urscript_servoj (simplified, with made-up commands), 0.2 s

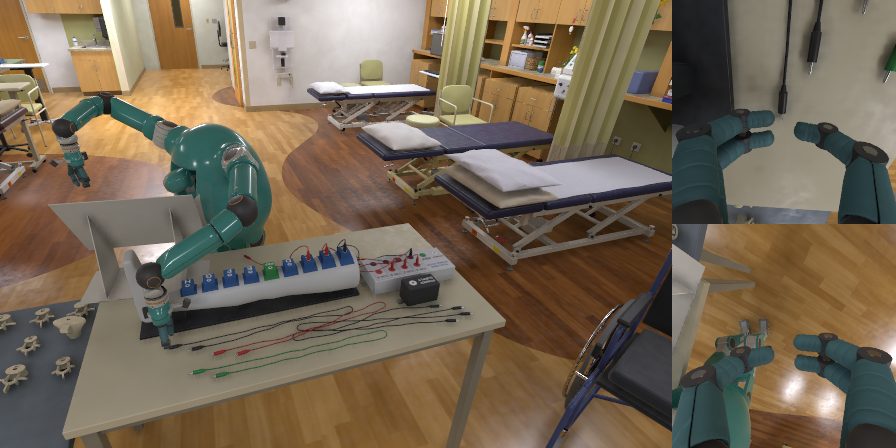R joints 115 98 -98 120 -71 83 -48, 370 -342 259, -1 2 -100, 0 -100 -2, 19, tips 0 -18 130, 12 17 131, -12 18 130. L joints 72 72 -77 73 -86 70 78, 514 439 42, 0 0 -100, 49 87 0, 18, tips 0 18 129, 12 -17 131, -12 -17 131. Torso joints 474. Base. Camera 865 1336 912, -69 -54 -49, -63 78 2
right: servoj([2.0017, 1.7066, -1.7040, 2.0954, -1.2421, 1.4474, -0.8371])
right: rq_move(218)
right: set_thumb([0.000, -0.018, 0.130])
right: set_index([0.012, 0.017, 0.131])
right: set_middle([-0.012, 0.018, 0.130])
left: servoj([1.2530, 1.2495, -1.3493, 1.2775, -1.4980, 1.2153, 1.3532])
left: rq_move(218)
left: set_thumb([0.000, 0.018, 0.129])
left: set_index([0.012, -0.017, 0.131])
left: set_middle([-0.012, -0.017, 0.131])
set_torso([0.474])
set_base([0.000, 0.000, 0.0000])

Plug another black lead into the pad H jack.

right: rq_move(217)
right: set_thumb([0.000, -0.019, 0.130])
left: servoj([1.2234, 1.2555, -1.3569, 1.3004, -1.5174, 1.1780, 1.3597])
set_base([0.000, 0.000, 0.0001])
